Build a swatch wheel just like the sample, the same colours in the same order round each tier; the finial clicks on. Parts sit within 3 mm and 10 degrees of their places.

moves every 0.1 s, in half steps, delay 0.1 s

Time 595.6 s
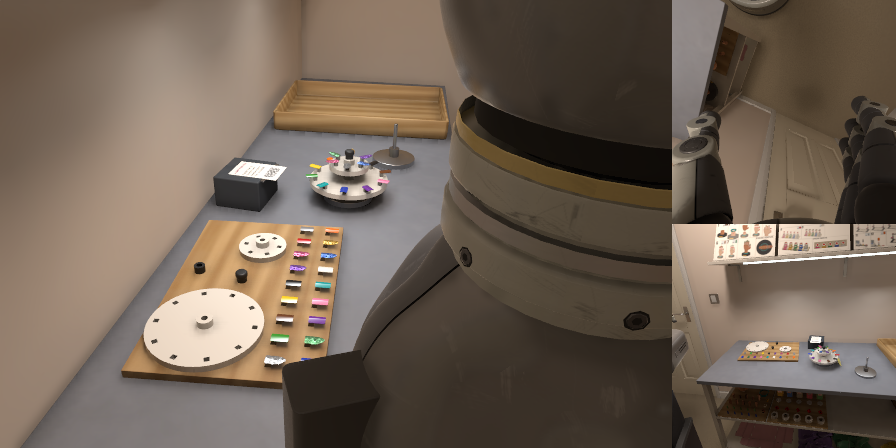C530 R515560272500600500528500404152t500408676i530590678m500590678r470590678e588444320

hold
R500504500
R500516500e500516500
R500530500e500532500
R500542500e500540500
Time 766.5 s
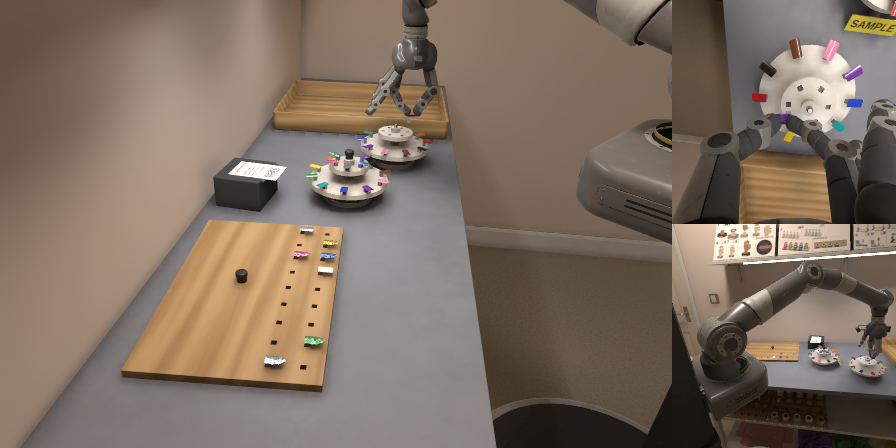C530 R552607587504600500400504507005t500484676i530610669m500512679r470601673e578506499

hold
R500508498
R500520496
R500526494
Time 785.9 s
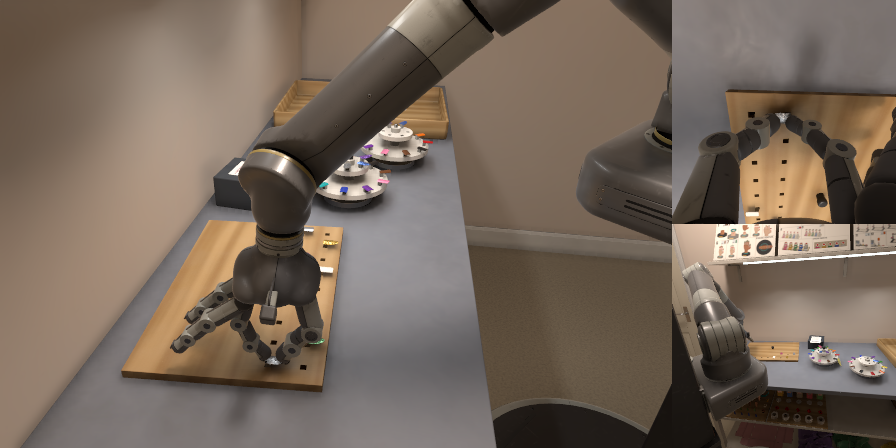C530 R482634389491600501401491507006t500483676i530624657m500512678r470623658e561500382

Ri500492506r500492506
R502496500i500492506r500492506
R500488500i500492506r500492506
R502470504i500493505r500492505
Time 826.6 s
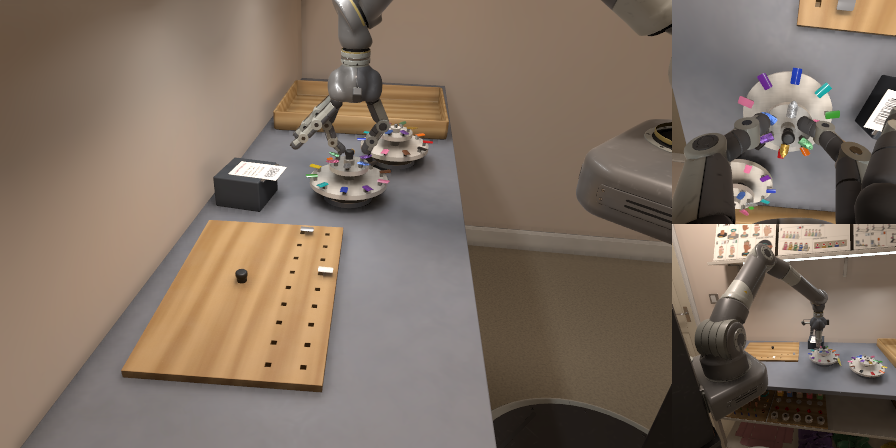C530 R509609515501600500400501504033t500470676i530624658m500527678r470624657e558487448

R435510389e485502437
R435510391498500502500e487506439
R433508391e487510441
R435508391500498502500e489514440
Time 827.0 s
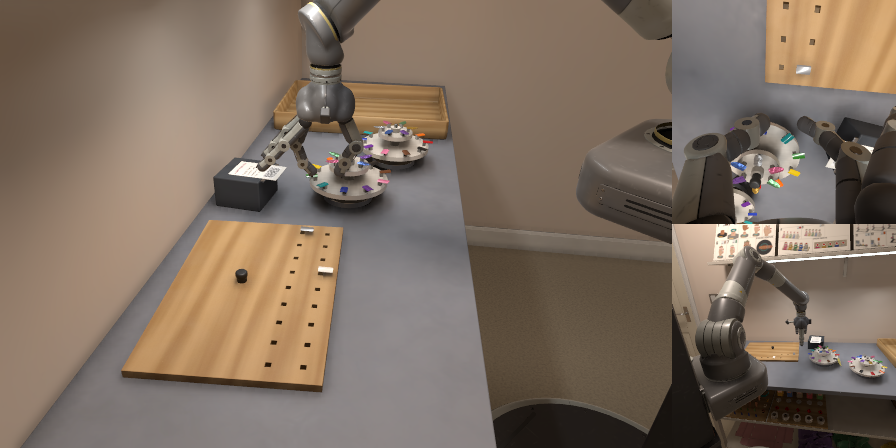C530 R494611490500600500400500504034t500470676i530624658m500527678r470624657e554488433

R435510391500498502500e489516442
R435510391e487522445
R433510391498500502500e489524446
R435510391e489528448
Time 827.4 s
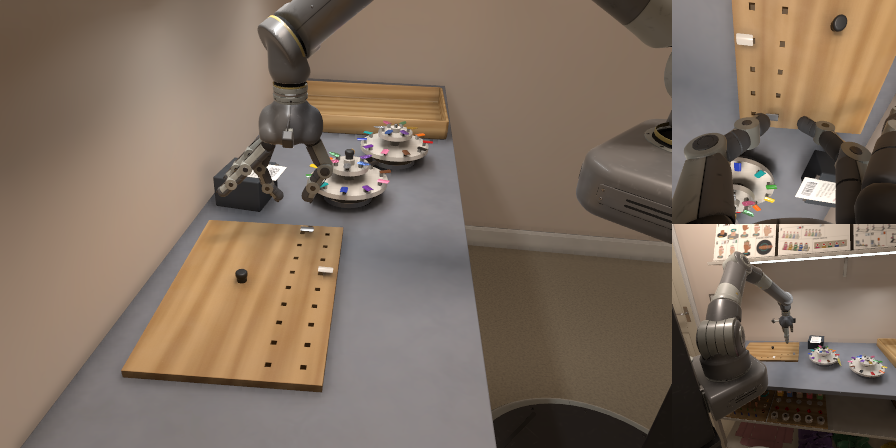C530 R479613466499600500400499503034t500470676i530624658m500527678r470624657e551494421

R435508391500500504500e488532451
R439514395e488536455
R450534416e484546467
R465552444e481550481
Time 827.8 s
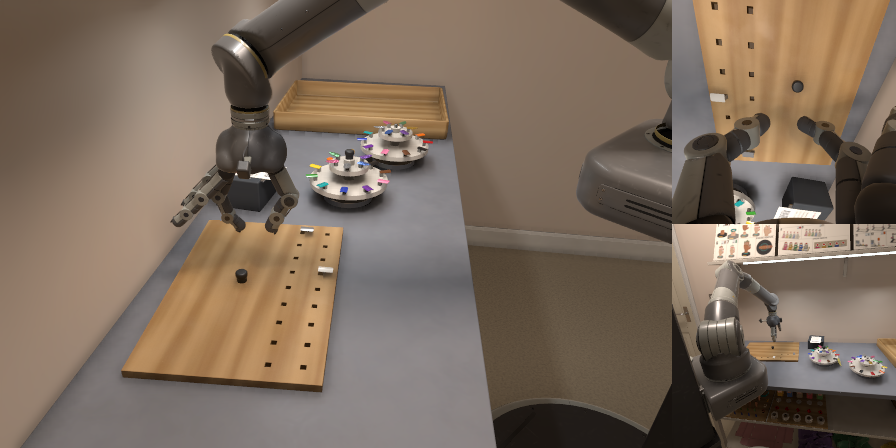C530 R465617443498600501400498503034t500470676i530624658m500527678r470624657e548503411

R483560473e484542493
R496554492e488530501
R500532500e494516502
hold
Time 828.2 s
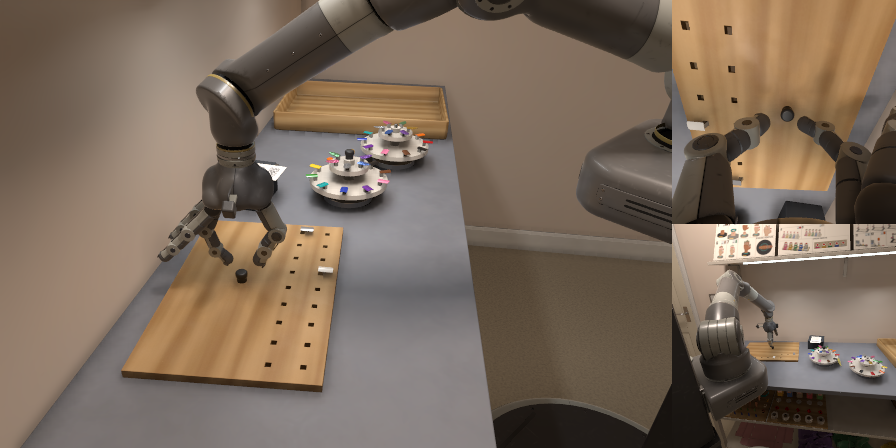C530 R463629439498600500400498503034t500470676i530624658m500527678r470624657e545510410

hold
hold
R496520504
R492538508
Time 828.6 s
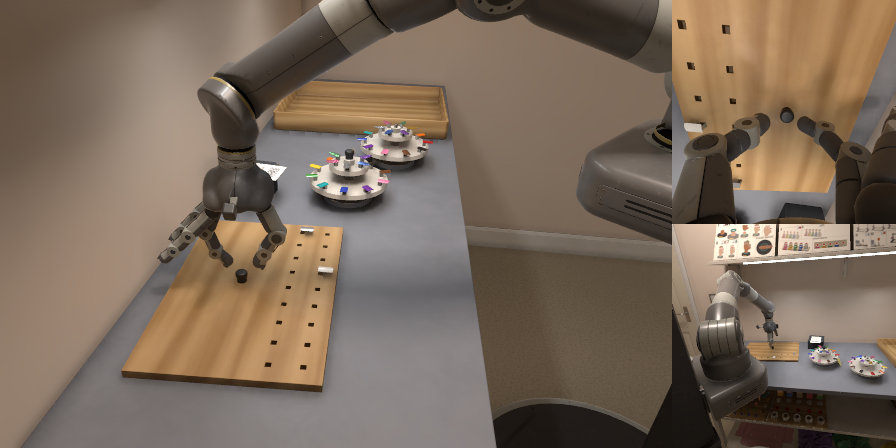C530 R463630440498600500400498503034t500470676i530624658m500527678r470624657e545511410

R492538506
R496524504
R500510502
R500504500
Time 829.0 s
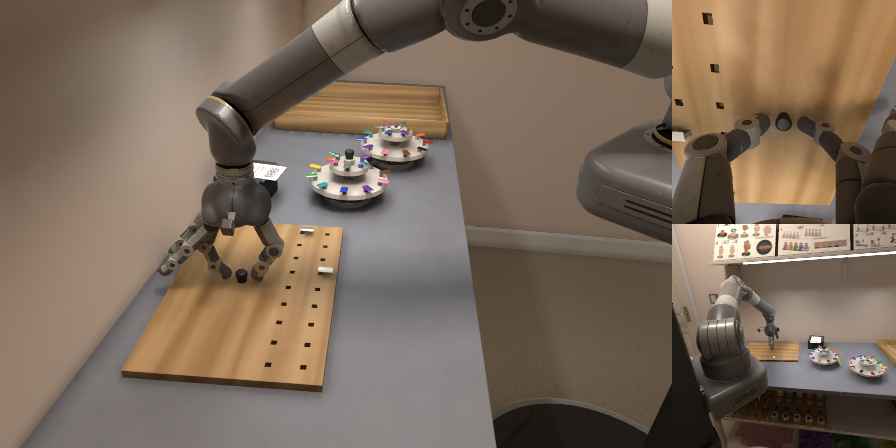C530 R462636441498600500400498503034t500470676i530624658m500527678r470624657e543516412

hold
Rt500504500m500496500
Rt500512500m500488500
Rt500512500
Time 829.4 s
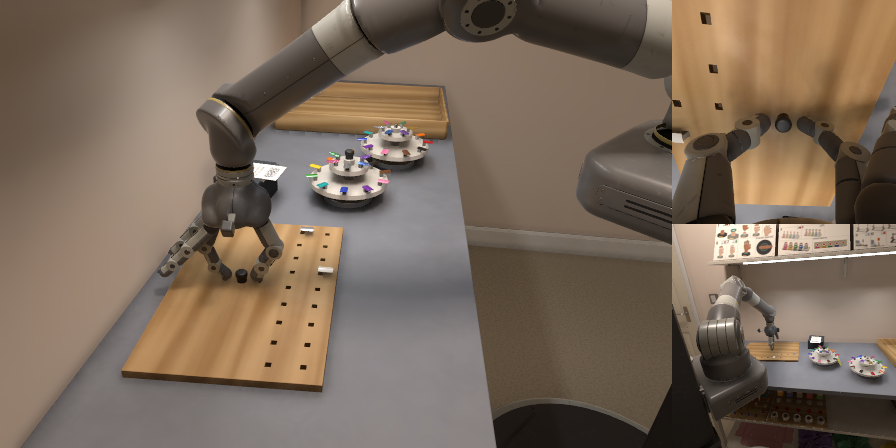C530 R462636440498600500400498503026t500474676i530624658m500523678r470624657e543516412

Rt500502500m500499500
Rt500503499i500499500m500495498r500498502
Rt500505498i500496504m500490496r500493506
Rt500507497i500492506m500488495
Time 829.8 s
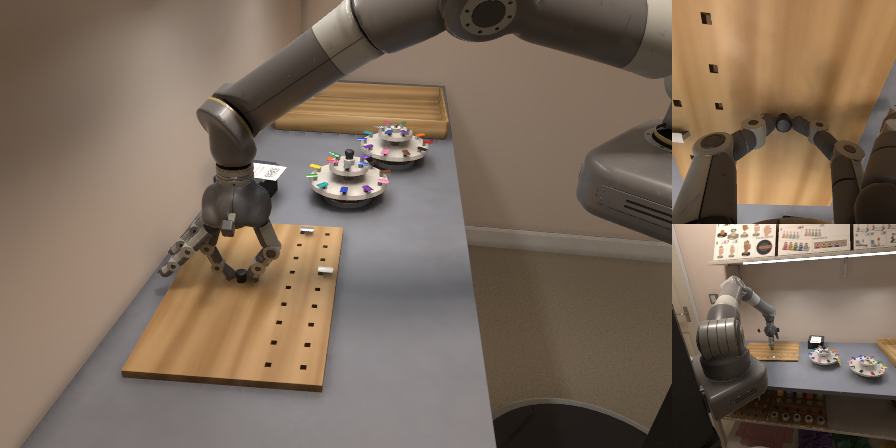C530 R462636440498600500400498503017t500478676i530620661m500519678r470622659e543516412

Ri500492506m500490496r500492506
Rt500508497i500492506m500489496r500492506
Ri500492505r500492506
Ri500492505r500492505
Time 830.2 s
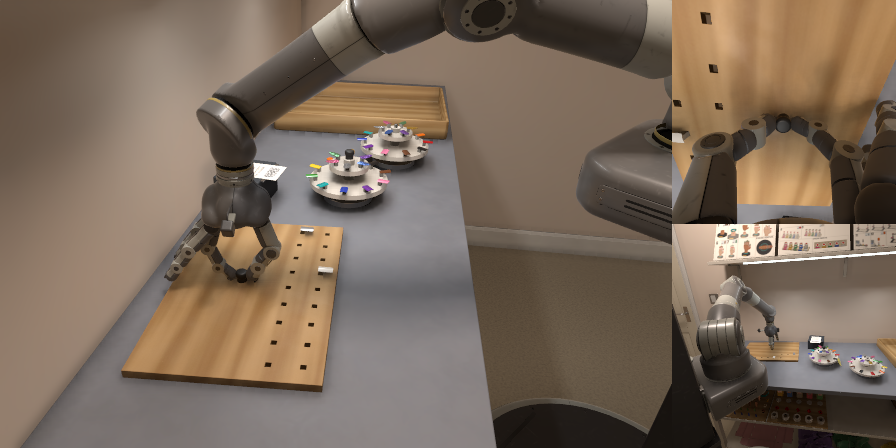C530 R462636440498600500400498503016t500479675i530612667m500518677r470614666e543516412

R500498502i500492505r500492505
R500494502i500492505r500492505
R500486500i500493504r500492505
R502470502
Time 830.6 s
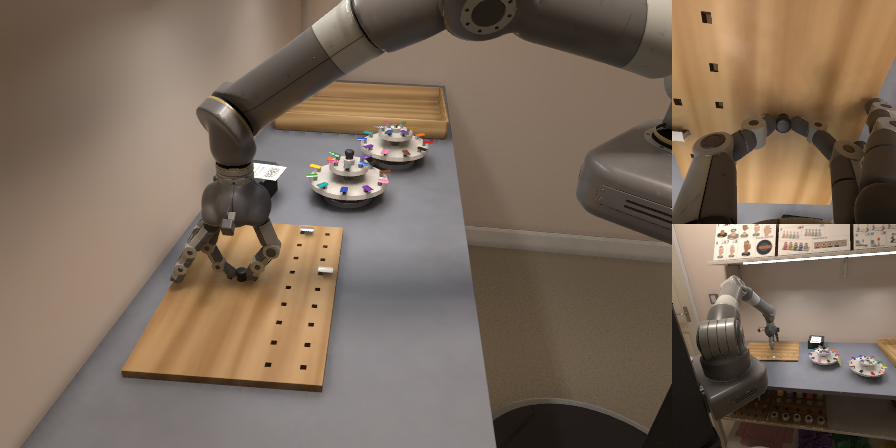C530 R462635441498600500400498503016t500479675i530601674m500518677r470603673e543515412

R506454510
R520440535
R535434564i500498501e519442519
R548446588e518446531
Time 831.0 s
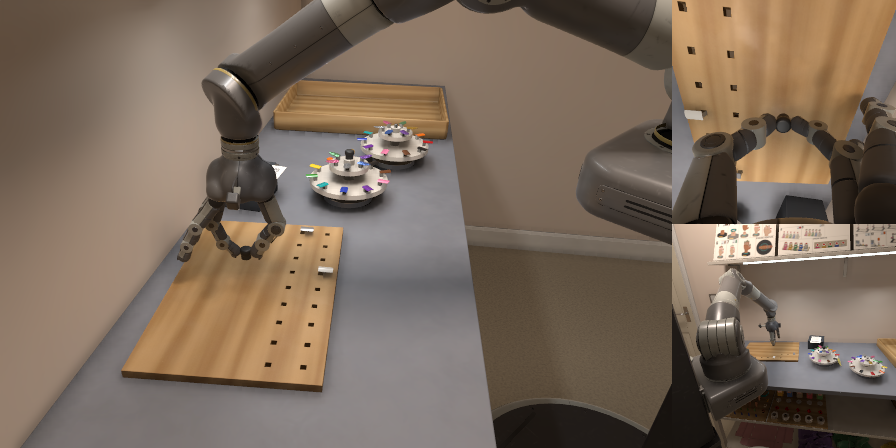C530 R466623448497600500400497503016t500479675i530599675m500518677r470600675e547505414

R555464601e516454543
R559476609e515460551
R559480607e513468553
R559482607500502498500e513474553
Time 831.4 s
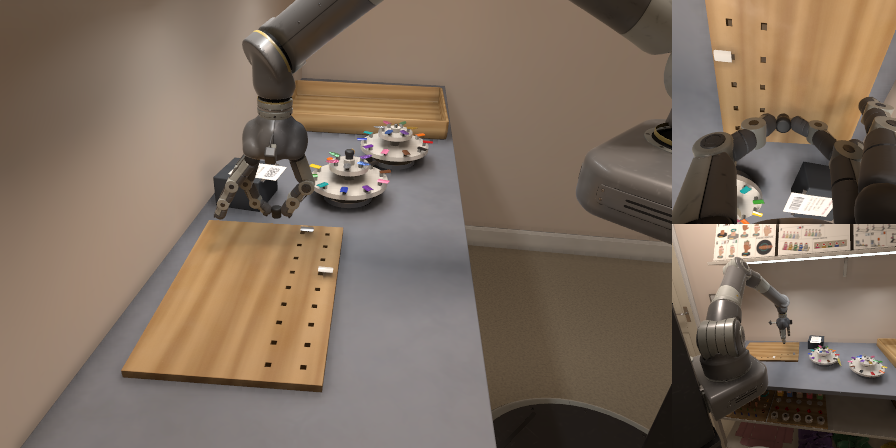C530 R479616472497600500400497503016t500479675i530598675m500518677r470599675e550495425

R559482607e513478555
R561482609e513482557
R559482609e513486557
R559482609500502498500
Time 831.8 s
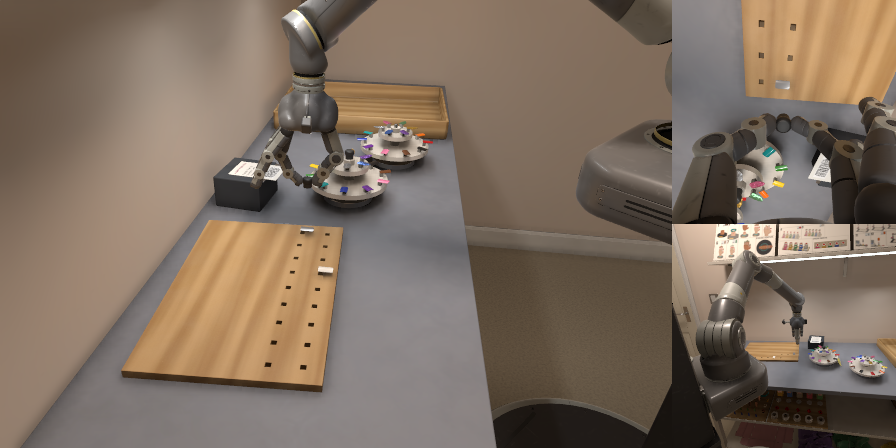C530 R490613493498600500400498504016t500479675i530598675m500518677r470599675e553491434

R559482607
R559482607
R559482607
R559484607502502498500e513506559
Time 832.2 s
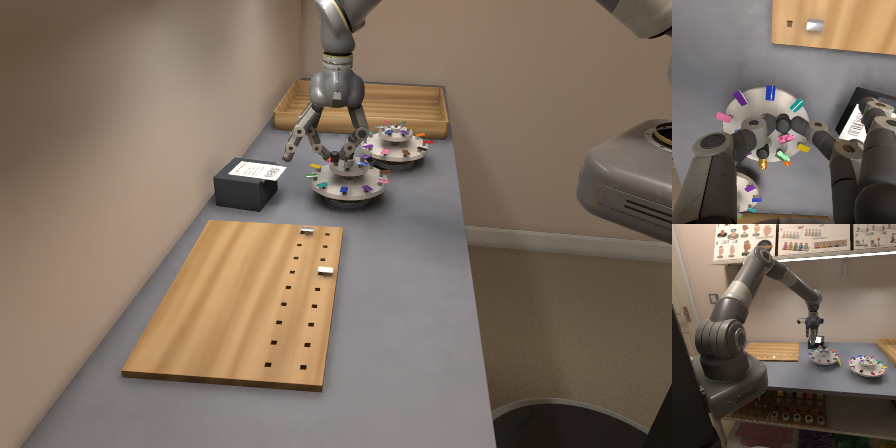C530 R505608520498600499400498505016t500479675i530598675m500518677r470599675e558489453

R561486609e513512559
R559488607e517514565
R559492609e519518569
R561496609e520524573
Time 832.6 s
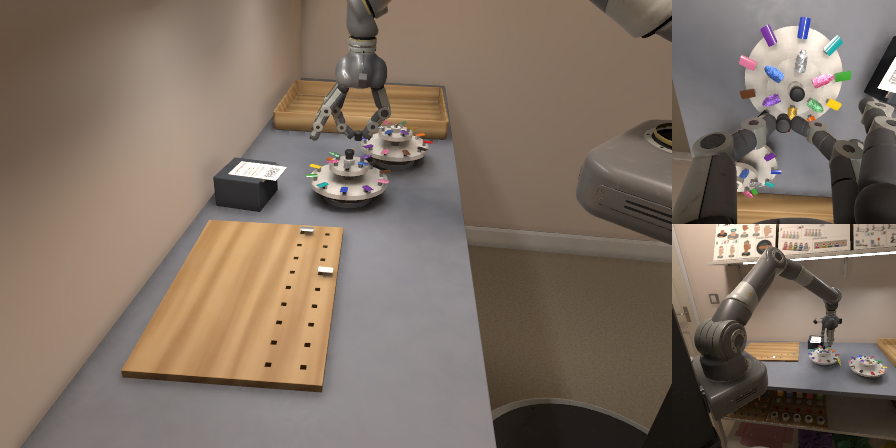C530 R519605545499600500400499505016t500479675i530598675m500518677r470599675e561492467

R561500609e520532573
R559502609500502500500
R559506607
R559508605
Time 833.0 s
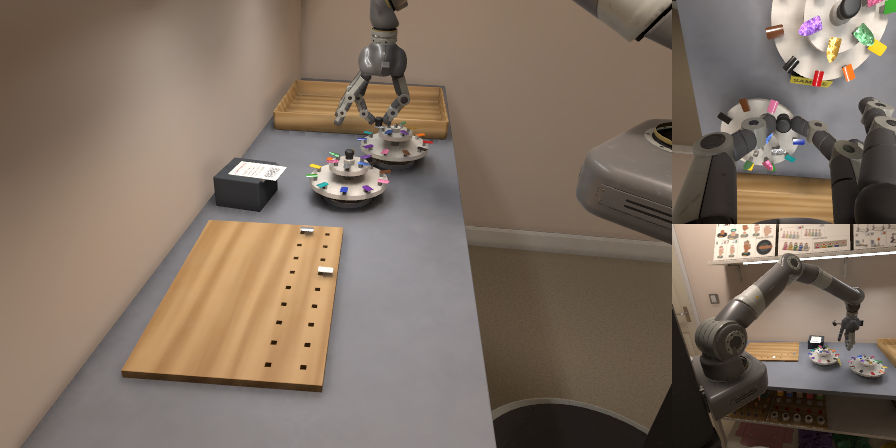C530 R532606569500600499400500506016t500479675i530598676m500518677r470599675e567501484

R555506597502500500500
R542504576
R526504551
R513502525502502500500
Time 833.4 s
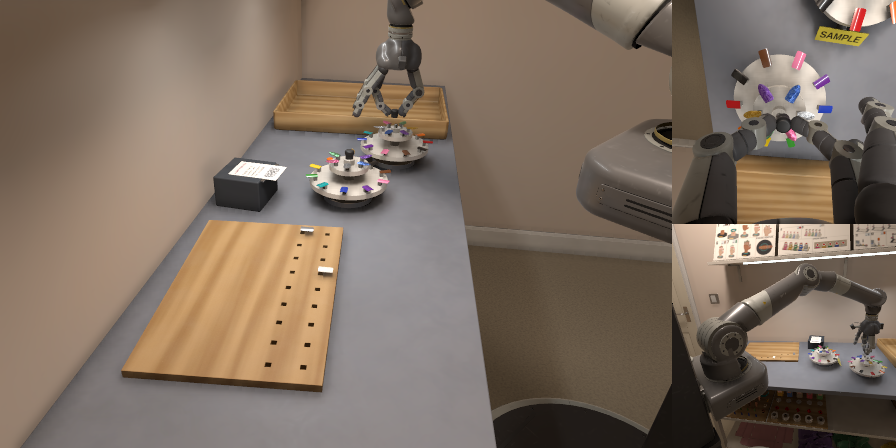C530 R542607586500600500400500506016t500479675i530598676m500518677r470599675e574510497

hold
R500500498
hold
R500502500
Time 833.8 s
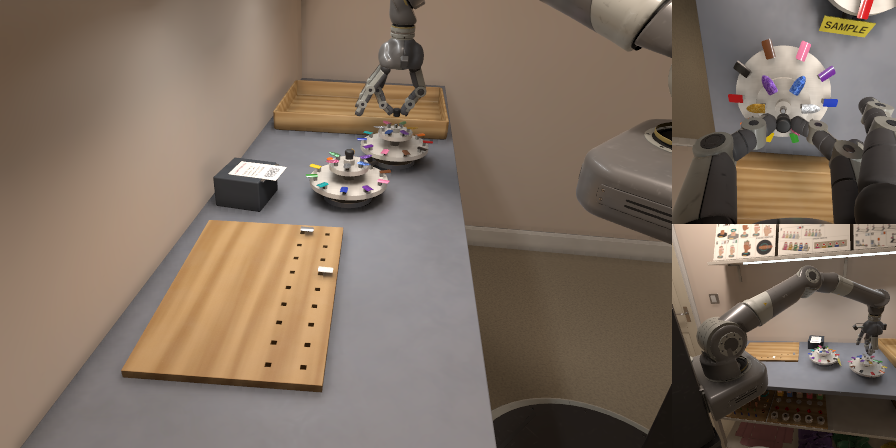C530 R543607587500600500400500507016t500479675i530598676m500518677r470599675e574510498

R500512498
R500524496
R500526496
R500518500
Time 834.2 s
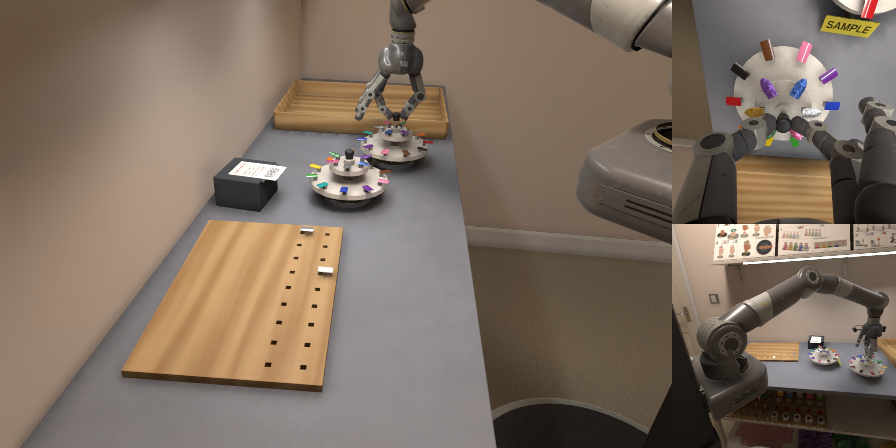C530 R542611587500600500400500507016t500479675i530598676m500518677r470599675e574511498

R500514500
R500512500
R500508500
hold
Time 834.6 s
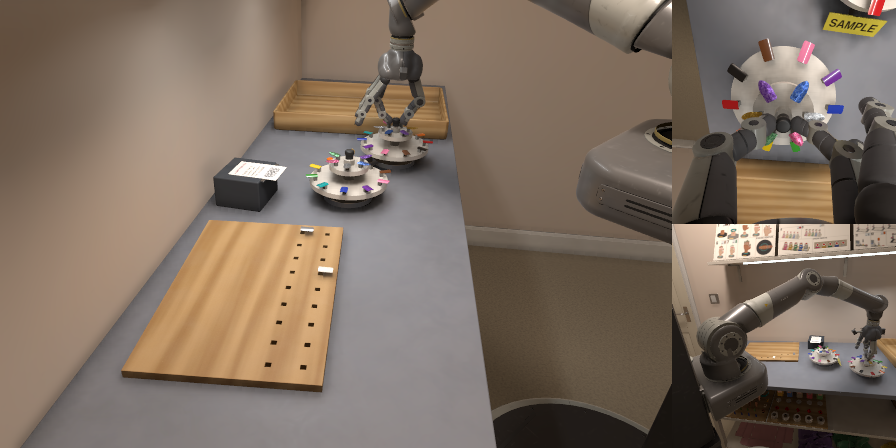C530 R542614587500600500400500507016t500479675i530598676m500518677r470599675e574513498

hold
R500504500t500512496i500501499m500485495r500502498
R500508500t500523490i500503498m500468485r500504497
R500510500t500535481m500452470r500503498e494510500
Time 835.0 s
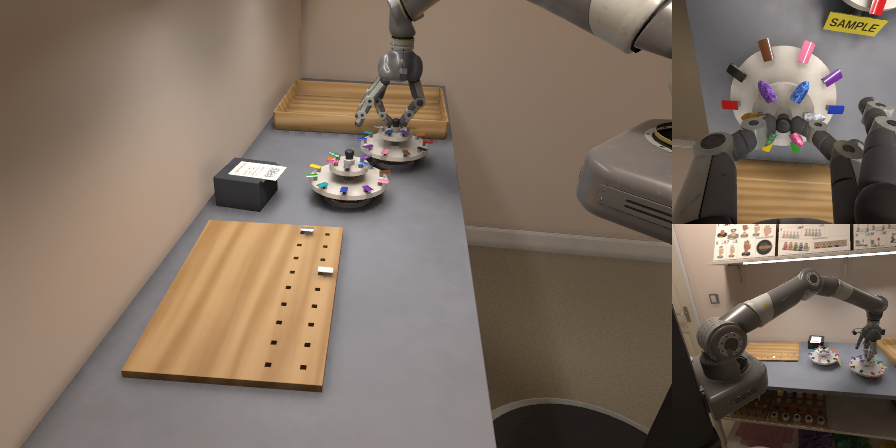C530 R543614587500600500400500507015t500479675i530598675m500517677r470601674e574513498

R500514500t500537479i500499500m500449466r500498501
R500516500i500497501r500495502
R498518500i500496502r500495502
R498518500r500496502
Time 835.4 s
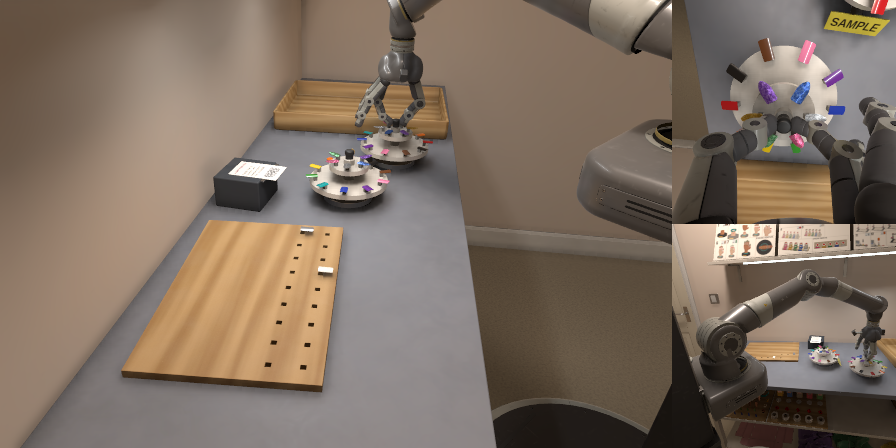C530 R543615587500600501400500507013t500481674i530597675m500517677r470597675e573514498

Ri500498501
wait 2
R498508500
R498500500
R498496500
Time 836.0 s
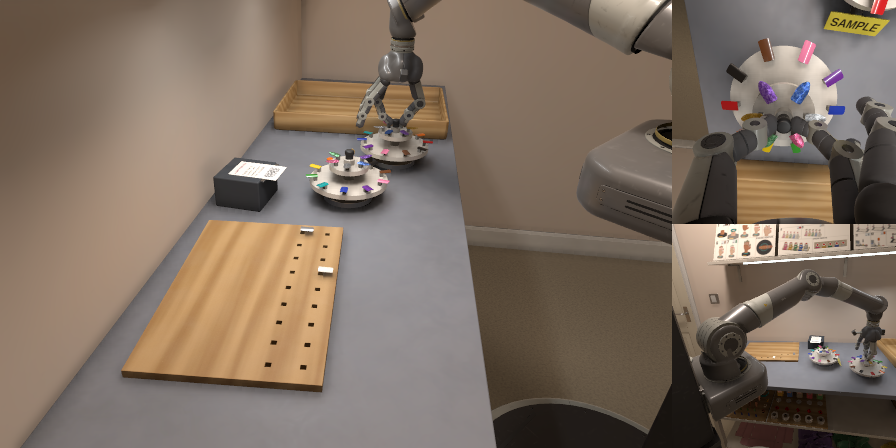C530 R543615587500600500400500507013t500481674i530595676m500517677r470596676e573514498

R498494500
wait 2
R498496500
R498500500t500527487m500459476r500499500
Rt500510496m500485494
Rt500499500m500501500r500501500
Rt500498500m500502500r500501500
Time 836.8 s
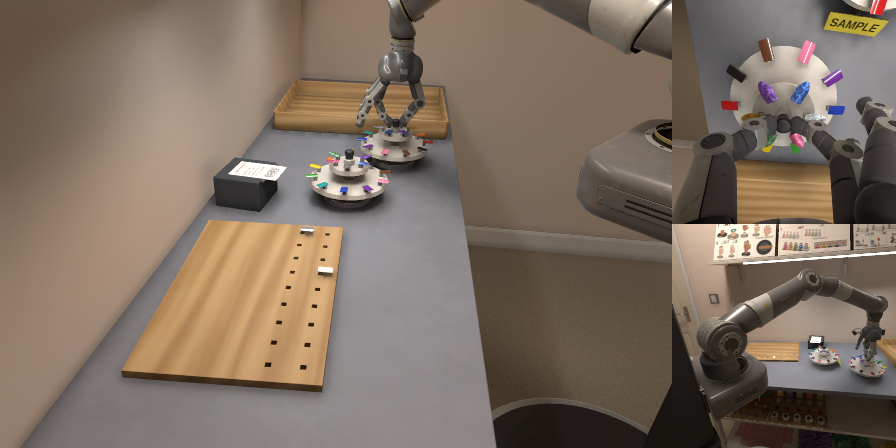C530 R543615587500600500400500507016t500479675i530595676m500518677r470595676e573514498

Rt500498500m500503500
hold
Rt500499499
hold
R500496500t500500499
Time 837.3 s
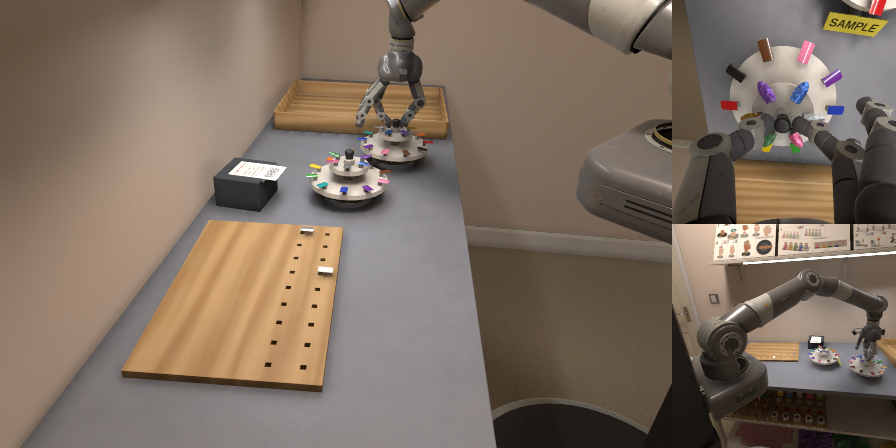C530 R542615587500600500400500507021t500476675i530595676m500520677r470596676e573514498

R502474500
R508450500t500496500i500505497m500506500r500505497
R536436498t500486501i500516491m500515500r500516491
R566432497t500483501i500517491m500518500r500517490
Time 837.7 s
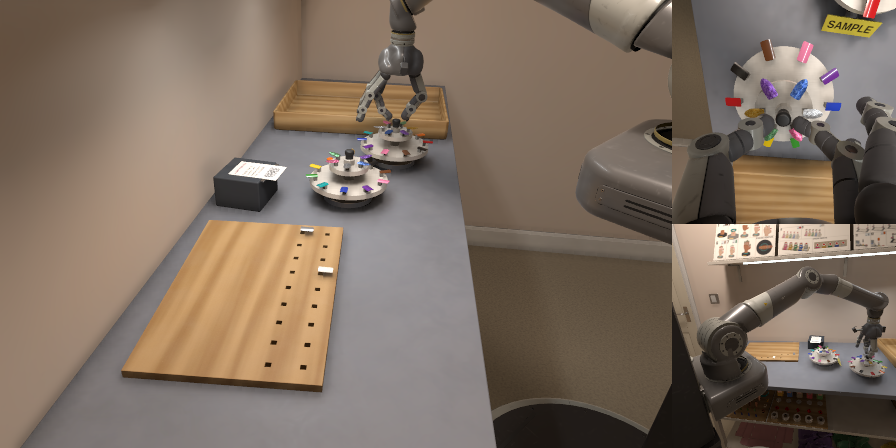C530 R543609587500600500400500507023t500475674i530596676m500522677r470597676e574510497

R594436495t500486501i500516490m500514501r500516490
R604444495t500491501i500514490r500514489e533434484
R588456494i500511491r500511491e527452489
R560470495i500508493e522468493
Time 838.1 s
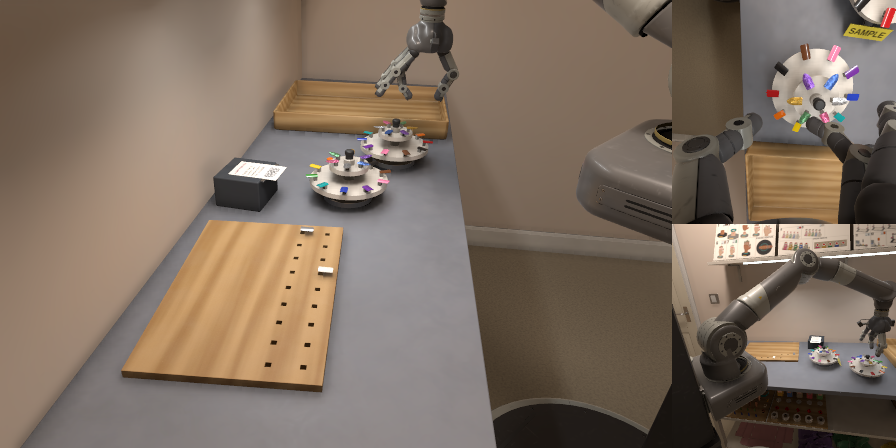C530 R564594586499600501400499507057t500459676i530618662m500539678r470619662e582492493

R530486499r500504497e510488500
hold
R500500500i500502499
hold
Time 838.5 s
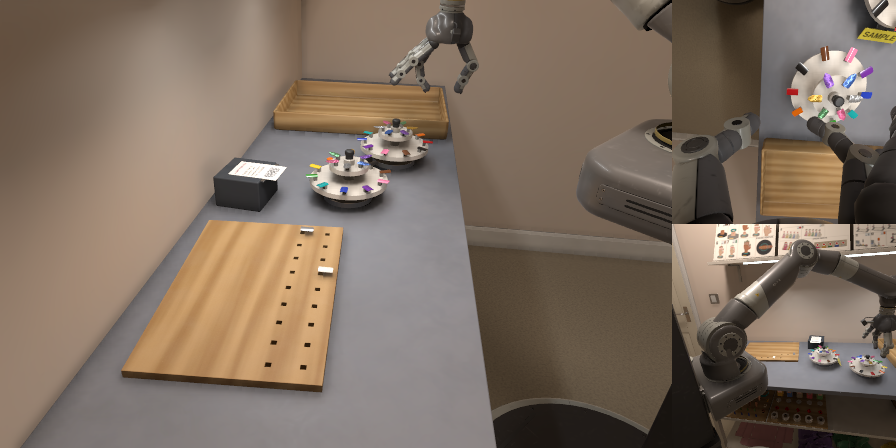C530 R570591585500600500400500507059t500458676i530624657m500540678r470625657e583490492

hold
hold
hold
hold
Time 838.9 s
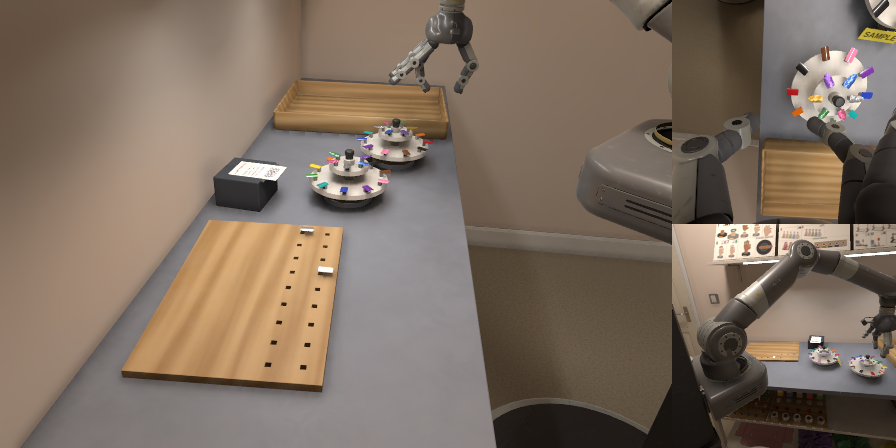C530 R570591585500600500400500507059t500458676i530625657m500540678r470625657e583490492

hold
hold
hold
hold
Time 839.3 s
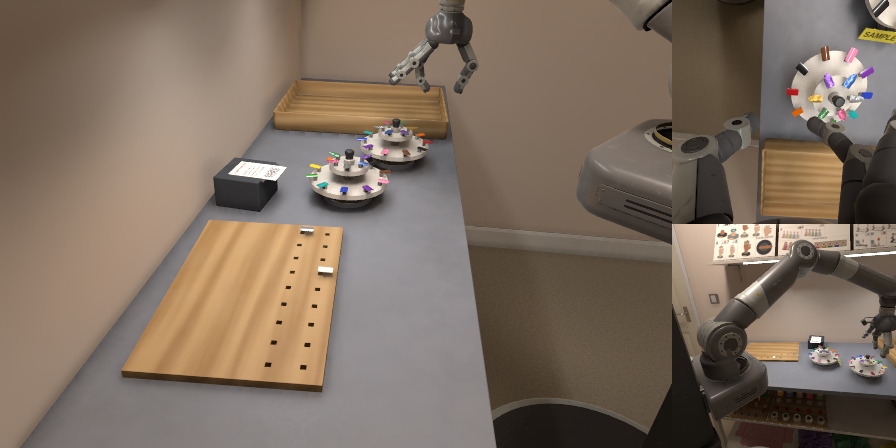C530 R570591585500600500400500507059t500458676i530625657m500540678r470625657e583490492

hold
hold
hold
hold
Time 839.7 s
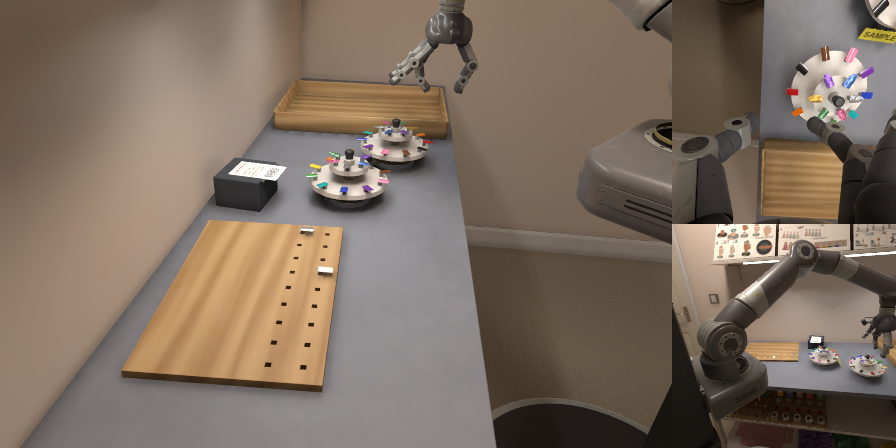C530 R570591585500600500400500507059t500458676i530625657m500540678r470625657e583490492

done
